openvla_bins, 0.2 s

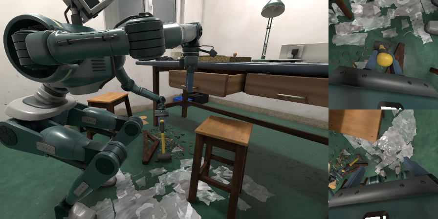R 104 -96 648, -1 95 31, -10 30 -95, 110. L -15 125 1230, 5 96 -26, -100 6 2, 33. Camera 768, 1 -95 -31

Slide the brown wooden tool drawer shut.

128 128 128 128 128 128 255 129 128 127 128 128 128 0
